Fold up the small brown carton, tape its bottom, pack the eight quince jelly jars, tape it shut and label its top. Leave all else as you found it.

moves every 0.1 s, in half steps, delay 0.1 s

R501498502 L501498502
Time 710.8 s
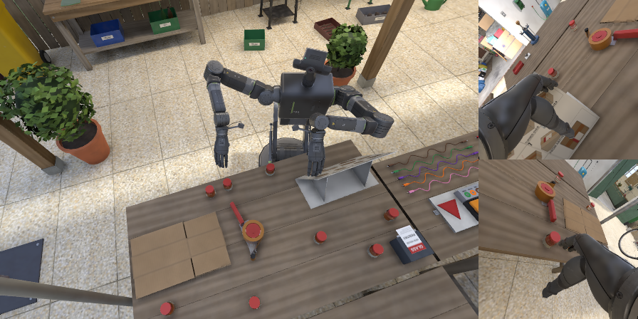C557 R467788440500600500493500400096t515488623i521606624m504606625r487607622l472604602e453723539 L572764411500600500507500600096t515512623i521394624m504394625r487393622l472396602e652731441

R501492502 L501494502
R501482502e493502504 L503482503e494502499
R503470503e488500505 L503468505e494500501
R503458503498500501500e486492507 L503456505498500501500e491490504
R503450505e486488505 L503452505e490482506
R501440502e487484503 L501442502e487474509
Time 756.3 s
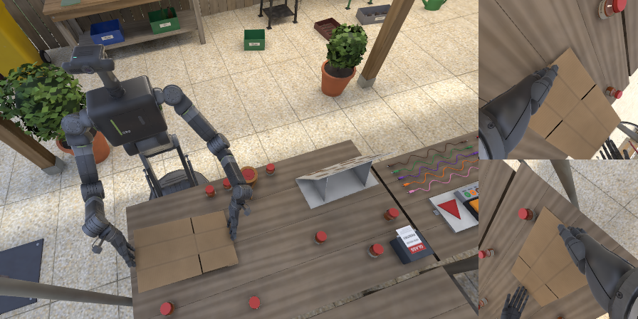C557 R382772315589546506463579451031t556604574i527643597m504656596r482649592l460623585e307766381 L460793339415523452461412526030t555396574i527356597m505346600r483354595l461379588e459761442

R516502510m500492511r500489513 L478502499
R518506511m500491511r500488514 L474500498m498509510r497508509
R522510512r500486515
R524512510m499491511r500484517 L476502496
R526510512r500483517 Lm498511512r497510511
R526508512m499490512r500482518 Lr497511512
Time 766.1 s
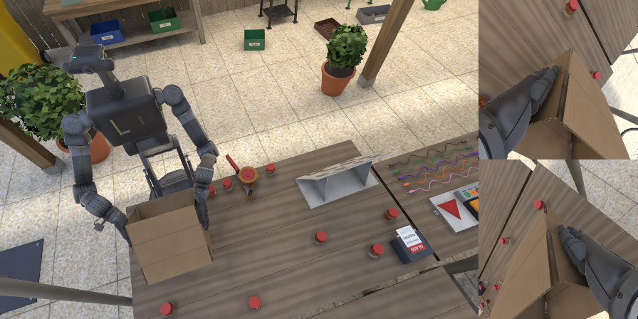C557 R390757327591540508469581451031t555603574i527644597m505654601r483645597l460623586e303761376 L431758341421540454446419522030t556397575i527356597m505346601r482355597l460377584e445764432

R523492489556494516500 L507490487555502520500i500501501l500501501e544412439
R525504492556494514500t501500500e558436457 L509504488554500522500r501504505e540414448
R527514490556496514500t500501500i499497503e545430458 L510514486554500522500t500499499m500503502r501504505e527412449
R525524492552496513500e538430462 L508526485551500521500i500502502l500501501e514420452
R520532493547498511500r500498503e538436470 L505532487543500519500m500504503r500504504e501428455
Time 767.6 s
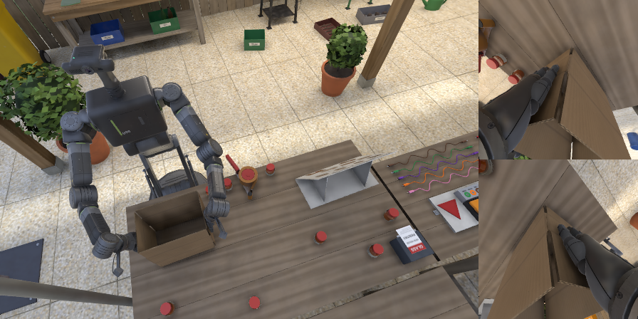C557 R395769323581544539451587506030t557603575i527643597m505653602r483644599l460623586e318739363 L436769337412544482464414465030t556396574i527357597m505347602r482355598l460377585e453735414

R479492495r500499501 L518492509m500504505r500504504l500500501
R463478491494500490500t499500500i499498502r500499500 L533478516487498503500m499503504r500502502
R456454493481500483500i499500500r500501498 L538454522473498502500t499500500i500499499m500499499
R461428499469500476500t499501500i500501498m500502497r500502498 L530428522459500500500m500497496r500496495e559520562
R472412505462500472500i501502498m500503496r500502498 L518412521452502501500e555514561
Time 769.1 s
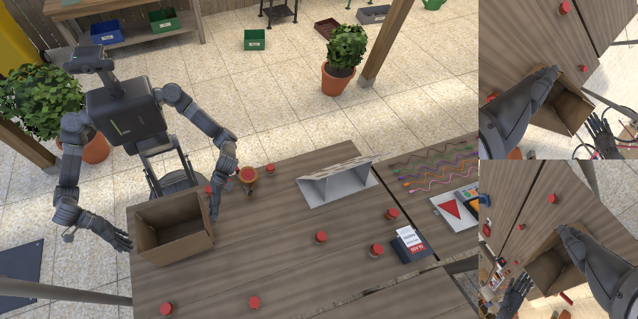C557 R384732322595522521490588453030t555604575i527643597m505653602r483645597l460623586e293746366 L445732343412522459463412531029t555396574i527357597m504347602r483359602l461379588e469743437

hold
L500498502
hold
R499498504
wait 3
R501498502 L496498501
R505498503500498500500 L492498500
R509498504 L488500499
R511498505500498500500 L487500501500498500500
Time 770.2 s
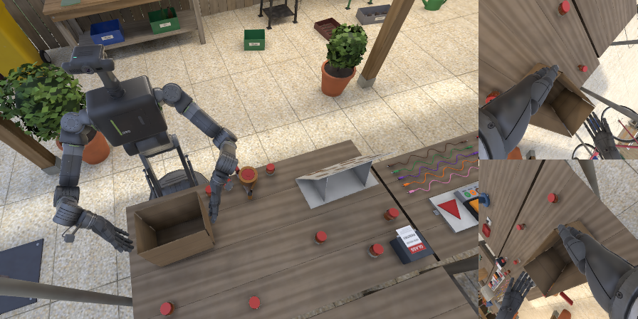C557 R385732323595522522490588454030t555604575i527643597m505653602r483645597l460623586e294746366 L445732343412522459463412531029t555396574i527357597m504347602r483359602l460379588e469744436

R512498503 L485500501
R512498503500498500500 L485498501500498500500l500501501
R511498505 L486498499l500498497
R509498506 L486498499
R509498506 L486500497
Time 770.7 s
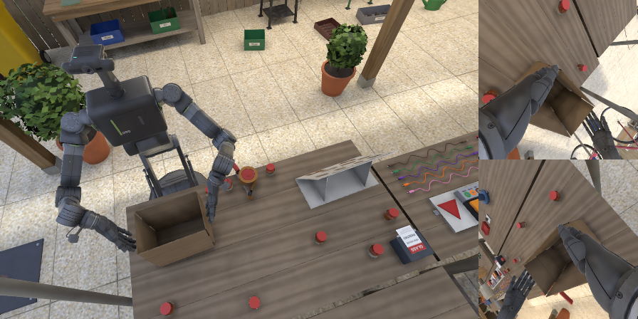C557 R388733323595522523491588454030t555604575i527643597m505653602r483645597l460623586e296746366 L442733343412522458463412530029t555396574i527357597m504347602r483359602l461380589e468745436

R507498504 L486498497
R507498504 L488498497
R507498506 L486498499
R509498506 L486498499r500497496
R509498506 L486498499r500497496
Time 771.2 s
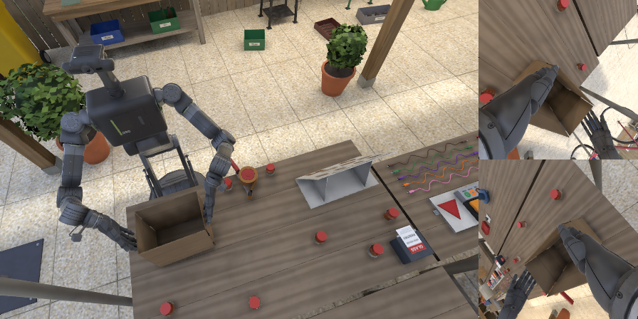C557 R390733324595522523491588453030t555604575i527643597m505654601r483645597l460623586e297746366 L439733342412523458463412530029t555396574i527357597m504347602r482358601l461379588e467745435

R509498506 L486498497r500497496
R509500506 L484498496r500497495
R509500506 L484498496
R507500504m499498503 L484498496r499497495
R507500504m499497504 L484498496r499498495
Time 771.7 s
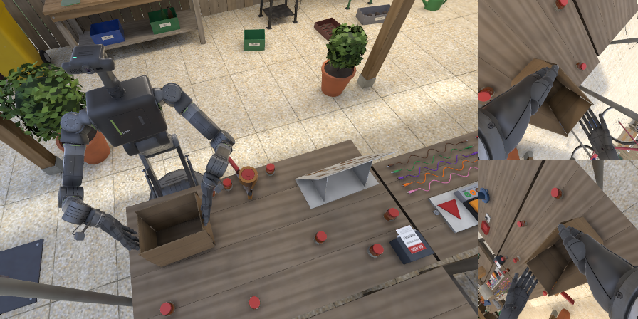C557 R392733325595522522490588453031t555604575i527643597m505655600r483645597l460623586e299746365 L436733341413523457462412530030t555396574i527357597m504346601r483355598l461379588e466745434

R507500504 L484498496
R507500504m499496504 L486498497m500502503r499499496
Rm498497503 Lm500503504r500500499
Rm498496504 Lm500504505r500500499
R501498504m498496505 Lm500504505r500500501
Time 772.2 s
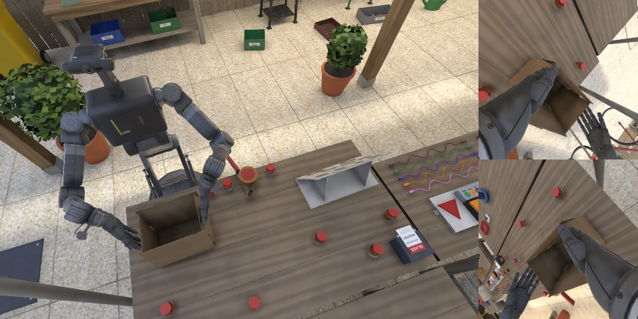C557 R393733325595523522490588453030t555604575i527643597m505655600r483645597l460623586e300746365 L434733340413524457462413530031t555396574i527357597m504344598r482353593l461379588e466745433

Lm500505505r500500501
R503498505m498495506r500500501 L494500501m500505506r500500502l500501501
R511502507 L486504499m500506507r500502504l499498497
R522508512m498494506 L475508494r500501502
R533518516m498494507r500499500e514508503 L464518489m500507508r500502503
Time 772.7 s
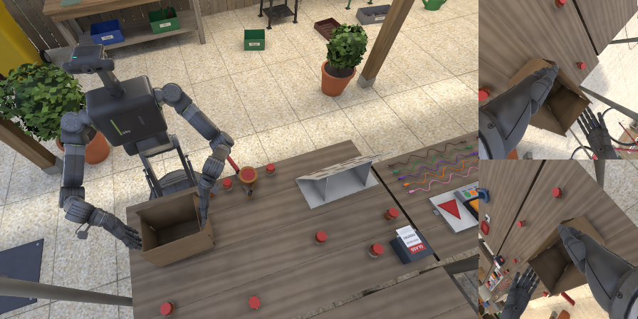C557 R395733326595523522490587453030t555604575i527643597m505655601r483645598l460623586e301746365 L433734339413524457461413530030t555396574i527357597m504345600r482353595l461380589e465746432

R541528518r500497503 L456528485m500507508r501503503
R541540518r500499501 L456540487r501503503
R535550515r499501499 L460548488m501506506
R528558513502500499500m497496504 L469554490
R520562509m496496504r500501499 L477560492500500502500
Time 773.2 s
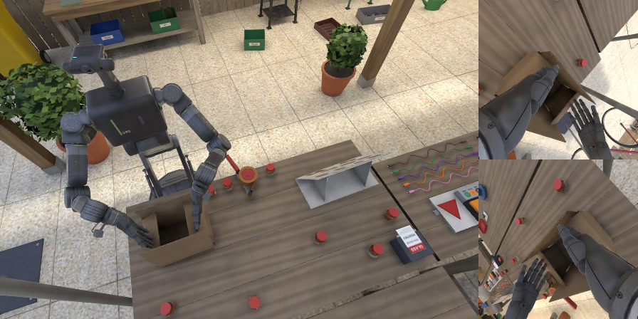C557 R403743329595523522490587452029t555604575i527643597m505652604r483645598l460623586e304750368 L425743336413524457461413530027t555396574i527357597m505351606r483356597l460379588e461751432

R513566505501502504500 L485564494502498499500m499499499
R506564501500504508500m500502497r498500499 L493566496504496493500m499495496r499501501
R499562498499508512500m502504495r498501498 L500562498505494489500m499495495
R491560494499510514500r497501498 L510560502507492487500m500498498r497500500
R483552492496508516500 L517552504508490485500m500498497r498499500
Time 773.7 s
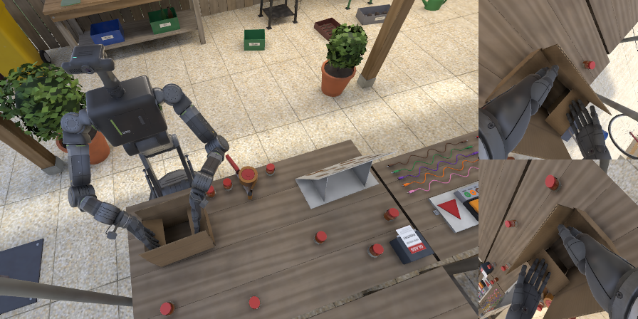C557 R405758329593531518481585452029t555604575i527643597m504652603r484643599l460623586e304754371 L424758335417532455454415526028t555396574i527357597m505350606r484358600l460379588e458755434

R478544490496508516500m500501500r496503497 L521544507508492485500m499496495
R478534490497508514500 L521532507505492487500m499496494r497496496
R482524491497506512500m500502498r497503497 L517524506504494491500m499495493r497495495
R485514494r497503496 L511514505503496495500m499496493r497495493l500501501
Rm500499500r498503496 Lm500499499r498494492l500498497
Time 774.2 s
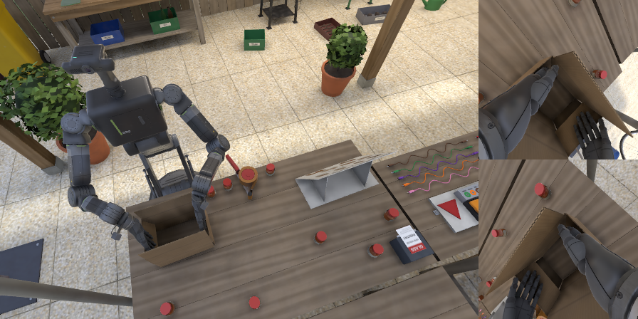C557 R402765327590541513471581450029t555604575i527643597m504653603r482643600l460623586e303755371 L427765336422541452445419520028t555396574i527357598m504349605r482356600l460380589e459756436

Rm500501498 Lm500497495r499497495
Rr498504495 Li500499499m500496494r499496495
Rr498504495 Lm500497496r499496494
Rr499504495 Li500499498m500497495
Rm500503497 Lr499496494
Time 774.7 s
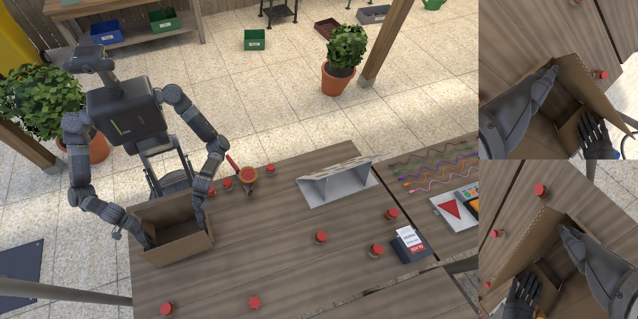C557 R402765327590541513471581450029t555604575i527643597m504651604r482645597l460623586e304755371 L427765336422541452446419520028t555396574i527358598m504349605r482357600l461379588e459756436

Li500498498m500498497r499496493
Rm500503496 Li500498498m500499499r499496493
Li500498498m500500499r500495492
R500490502503500495500 L494486501499502504500r500495492
R511472507505496489500 L480466497495506511500r500495491
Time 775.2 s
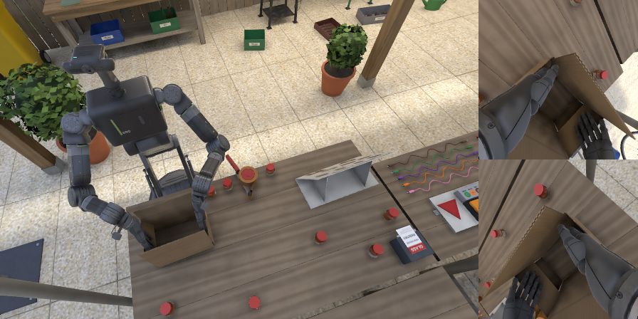C557 R402764327591540513471582450030t555604575i527643597m505653602r482646596l460623586e304755371 L427765336421540453446418520028t555396574i527356596m504351607r482356599l461379588e459756436

R518440513507490479500m499502498 L474432496491510518500m500499499e501486486
R516410512506488475500m500500501r500501498 L478406499490512522500i500501501m500495494r500498494e505478481
R504390509505490479500m500499502 L491382504491510520500r500499496e510466476
R493382504504492484500m500498502r501500500 L502374509492508515500r500499498
R485376501r501498502 L510368509r501501503
